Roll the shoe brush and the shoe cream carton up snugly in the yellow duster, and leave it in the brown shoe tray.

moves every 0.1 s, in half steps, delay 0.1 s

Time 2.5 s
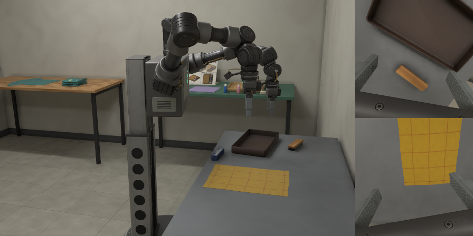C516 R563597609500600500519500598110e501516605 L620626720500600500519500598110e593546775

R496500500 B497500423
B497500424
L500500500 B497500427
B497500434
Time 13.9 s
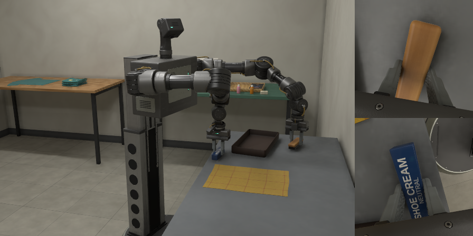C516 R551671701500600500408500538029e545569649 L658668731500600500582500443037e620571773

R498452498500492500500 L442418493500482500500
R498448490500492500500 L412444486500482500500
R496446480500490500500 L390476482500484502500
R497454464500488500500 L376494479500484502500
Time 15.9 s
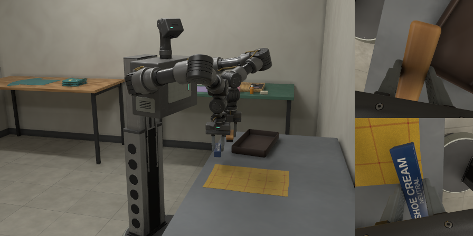C516 R546655665500600500401500516029e523554618 L567655716500600500599500485037e611560749

B504500497
B516500490
B531499481
B545499473
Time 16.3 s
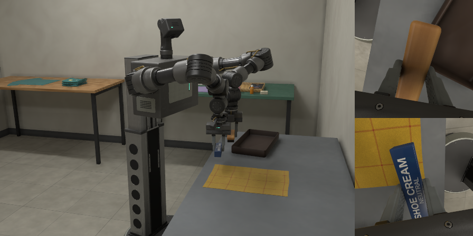C516 R548654660501600500402501519029e525554613 L571654710501600499598499482037e616560741

L506504492 B553499469
B553499469
L498498500 B547499470
B535499478
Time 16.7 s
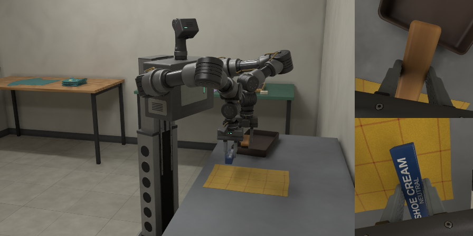C516 R560656640500600500404500527029e530554596 L586655688500600500596500473037e633560716

B519500488
hold
hold
hold
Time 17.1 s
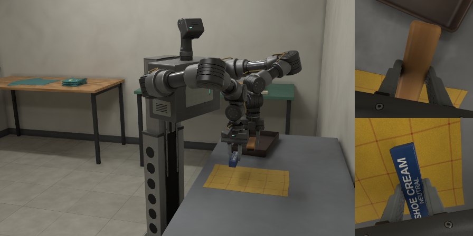C516 R561655636500600500404500529029e531554593 L588655683500600500596500471037e636560710

hold
hold
R502528498 L502502498
R500554500 L500504500
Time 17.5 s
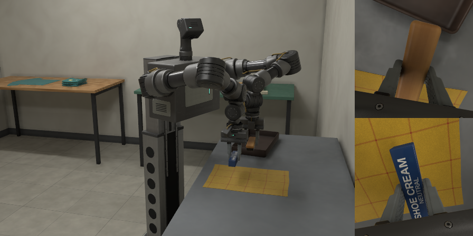C516 R561657636500600500404500529029e532556592 L589655683500600500596500471037e636560710

R498570500 L500506500
R500568498 L500506498
R500560498 L500504498
R500544498 L500504498
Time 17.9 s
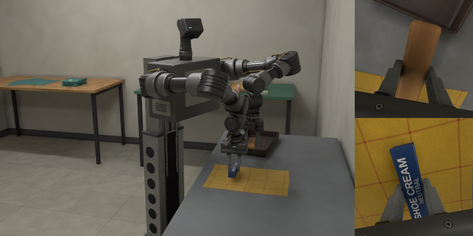C516 R561671635500600500404500529029e534568592 L589656683500600500596500471037e636561709

R500522500
hold
hold
R500500500500500500511
hold
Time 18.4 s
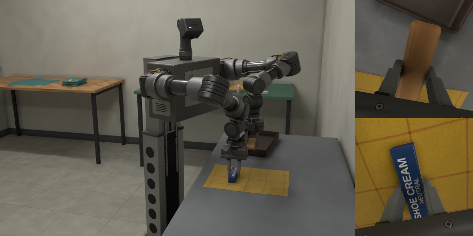C516 R561674635501600500404500529029e534570592 L589656683500600500596500471037e636562709

hold
hold
R498494500 L498500496
R498468500e496468500 L491502474
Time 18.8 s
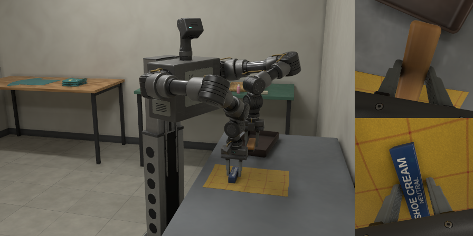C516 R561674635500600500404500529040e534570592 L589656683500600500596500471037e636562709

R494440494e486442496 L483506448
R475434467 L476508423
R451448441500500500497 L470510409
R434474421 L468510401
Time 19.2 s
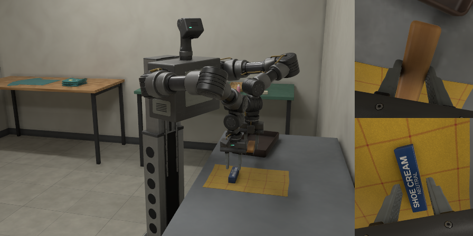C516 R558663631501600500404501529040e526559587 L585658671500600500596500471037e629564699

R426496412500500500496 L468510401
R426504408e387500443 L470510401
R426506410e387500453 L472510403e435506445
R428506412e381514457 L472512405
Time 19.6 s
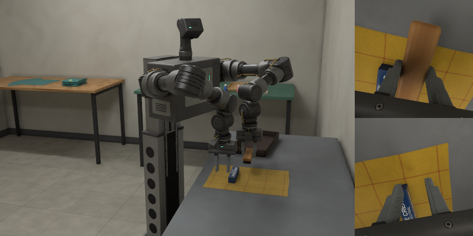C516 R543661613501600500404501529035e503559576 L579660650500600501596500471037e617566687

R428506414500500502497e379526463 L472518407
R438506425 L476536427
R451504441 L485552452
R475500467 L494554478
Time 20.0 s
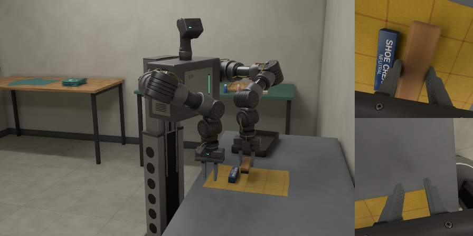C516 R529663596501600501404500529032e482563570 L573666633500600501596500471037e604572678

L502544496498500500510
L502524502498500500506
L502508500
R498500500
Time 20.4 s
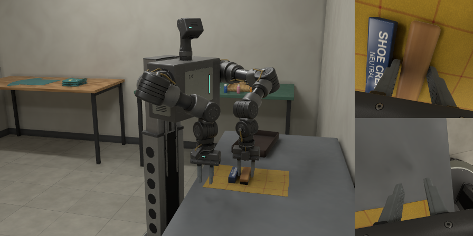C516 R527663594500600500404500529032e480563570 L573673632500600500596500471047e603577677

L500496500
R500500500 L500476502
L498456502500500500540
L486460506500500500540
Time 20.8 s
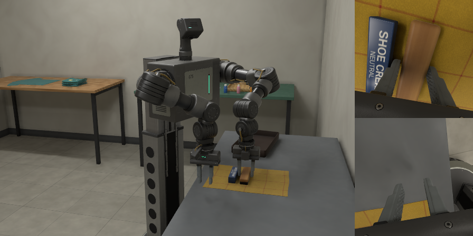C516 R527663593500600500404500529032e480563570 L573670631500600500596500471043e603574678

L474476509500500500540
L472492509500500500536
L478500508502500500530
hold
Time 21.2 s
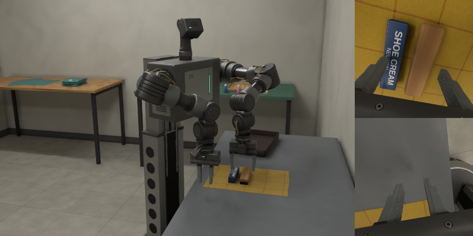C516 R527663594500600500404500529032e480563570 L569666633500600499596499471096e602572677

L498502502500500500500
hold
L500502500
L500516500
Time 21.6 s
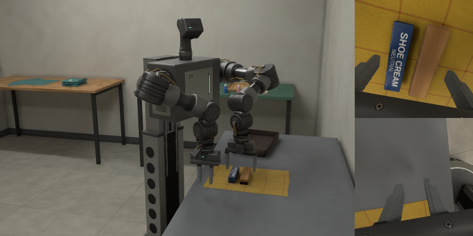C516 R527663594500600500404500529032e480563570 L568666633500600500596499471104e602572677

L500530500
L500536502e496518496
L500530500
L500518500
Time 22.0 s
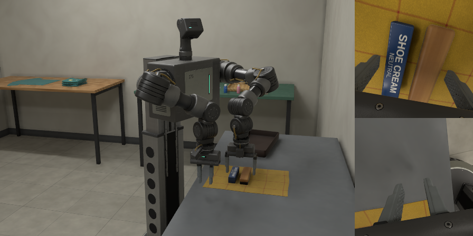C516 R527663594500600500404500529032e480563570 L568672633500600500596500471104e601576676

hold
hold
L500498502500500500494
hold
L500500500
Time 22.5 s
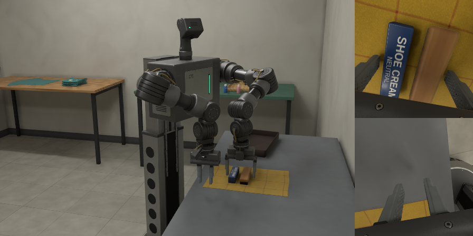C516 R527663594500600500404500529032e480563570 L568674633501600500596499471104e601577676

hold
L500500500500500500494
hold
L500500500500500500494
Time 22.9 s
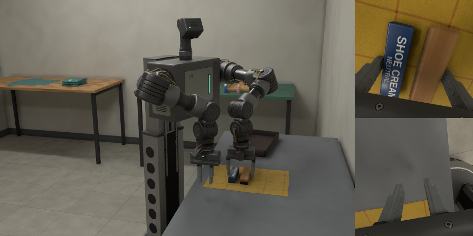C516 R527663594500600500404500529032e480563570 L568674633501600500596499471092e601577676

hold
L500500502500500500494
hold
L500500500500500500494
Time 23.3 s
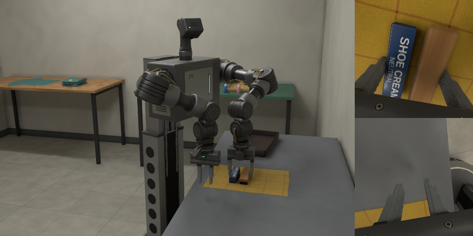C516 R527663594500600500404500529032e480563570 L568674633501600500596499471080e601577676

hold
L500500500500500500494
hold
L500498500500500500495
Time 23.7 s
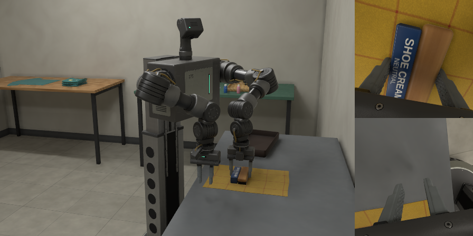C516 R527663594500600500404500529032e480563570 L568674633501600500596499471069e601577676

hold
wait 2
L500500502500500500515
hold
hold
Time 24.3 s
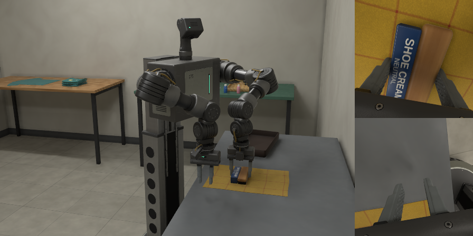C516 R527663594500600500404500529032e480563570 L568674633501600500596500471072e601577676

hold
L500484500
L498458502
L488446520500500500487
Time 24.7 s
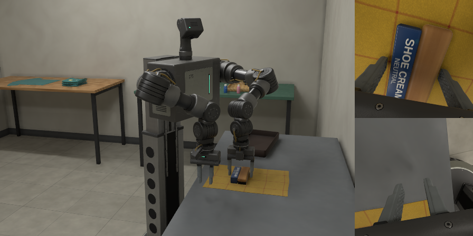C516 R527663594500600500404500529032e480563570 L568672633500600500596500471082e601574677

L473452547
R502502514 L460470571500500500473
R505510536 L452486581e516490508
R511520558 L450496587500500500484e502496502
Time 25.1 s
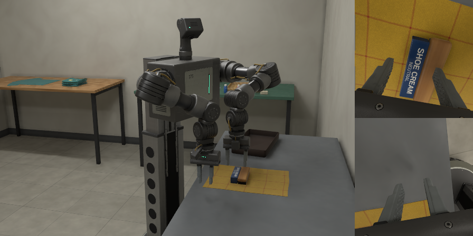C516 R527663595500600500404500529032e482564570 L561663644501600500596499471055e605570679

R512524574 L448498589
R512524578 L448506583502500500491
R510522572 L452520569
R509520560 L459534549
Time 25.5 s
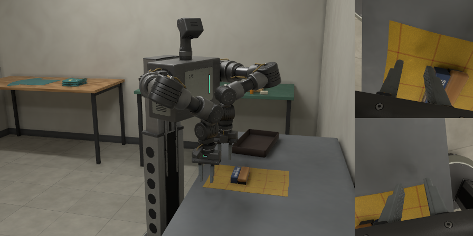C516 R529668610500600500404500529032e496568572 L551664661501600500596499471032e603572677

R507516544 L469540527
R505510528 L480532512
R502504514 L490516504
hold
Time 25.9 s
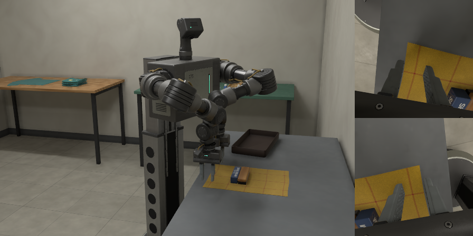C516 R531671619500600500404500529032e503571574 L545671666501600500596499471032e599578675

hold
R500512500 L500514502
R500526500 L500528502
R498528502e502520500 L498530502
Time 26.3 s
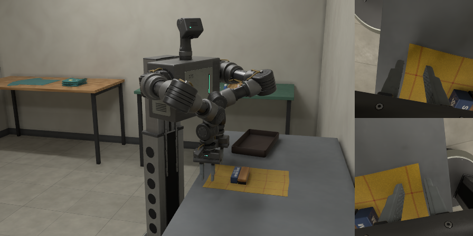C516 R531673619500600500404500529032e503573574 L545673667501600500596499471032e599580675

R498522502 L498524502
R500512500 L498514504
L500504502
R500504500500500500468 L500504502500500502467
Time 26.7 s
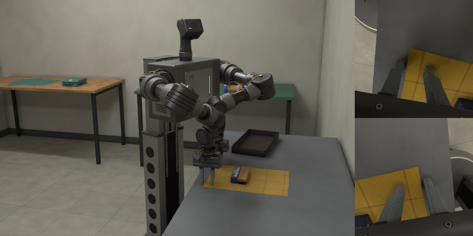C516 R530676619500600500404500529032e504575574 L545676667501600500596499471033e598583675

L500504500
hold
hold
hold
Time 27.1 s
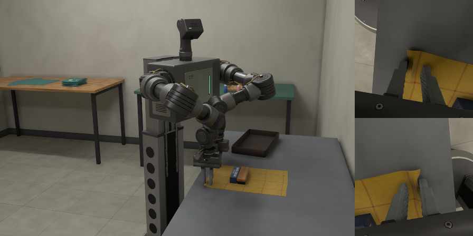C516 R531676619501600500404501529006e504575574 L545676667501600500596499471009e599583676

hold
hold
hold
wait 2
R504476496 L508476498
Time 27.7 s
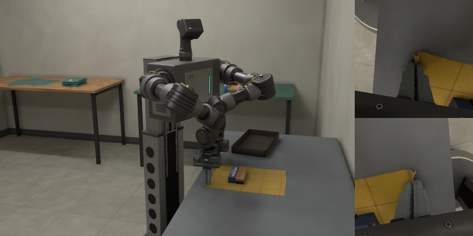C516 R531676619501600500404501529002e504575574 L545676667500600500596500471002e599583676

R512448494 L516448496e518450506
R526430491502500502500 L528430493502500502500
R538430489502500506500 L538432491502500504500
R550438485502500510500 L552440487504500510500
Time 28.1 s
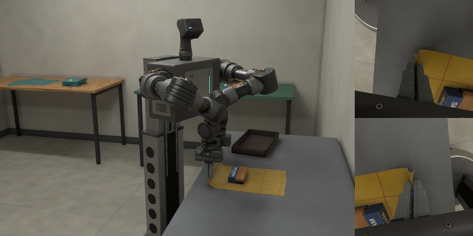C516 R534665617500600501404500529002e504564575 L549666666499600500596501471002e605572679

R560452481504500516500e541450525 L562452483506500516500
R569466478506500518500 L570468480506500518500
R575480478506500520500 L572482480506500520500
R573500478507500524500 L572500480507500524500
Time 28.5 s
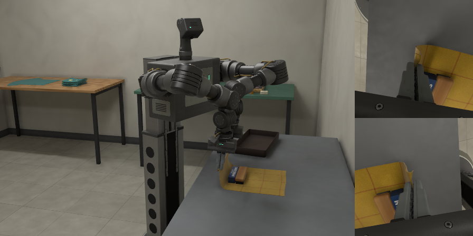C516 R547656613489599504405488529002e514557580 L562657662489599503595512471002e621568690

R569518478507500526500 L568516480509500526500
R560536481507500526500 L562538481509500526500
R550550483507500526500 L548550485507500526500
R532554489506500522500 L532554491505500524500
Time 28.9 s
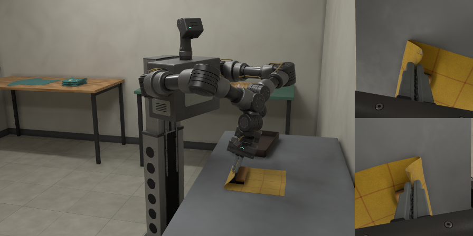C516 R560661610470595510409469528002e533564591 L575661658470595510591531472002e630577699

R518546494504500518514 L518546496506500518514
R506526498 L506528500
R502510498 L500510500
L498500498498498500500
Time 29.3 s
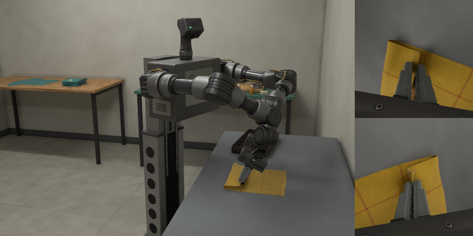C516 R564669608460591513413458526009e540570598 L579669657460591513587542473016e631583700

hold
L502500500500500500500
R506500498500500498500 L506500498500500498500
R530506491496500488500 L528504491496500488500e498482494
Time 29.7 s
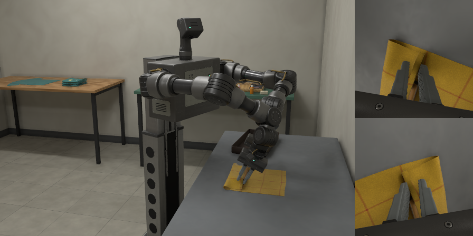C516 R564669608460591512413458527016e540570598 L579669657460591512587542474016e631583701

R556510483493500476513 L554508481493500476513e496472488
R568502480489500466500 L569500478491500466500
R572490480489500464515 L571490478489500464514
R577488478491500468500e494484496 L575490478491500468500
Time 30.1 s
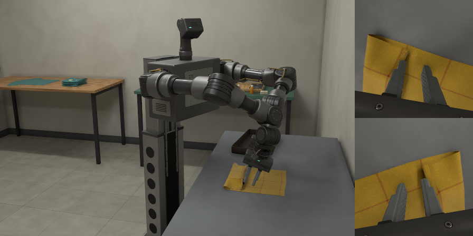C516 R575670605477597507407476528032e538569596 L590670653477597507593524472032e630576699

R585494474493500474500 L583494476493498474500
R589504474492498480500 L589504474494498480500
R591510474494498484500 L589510474494498484500
R579512478496498486500 L577510478496500486500
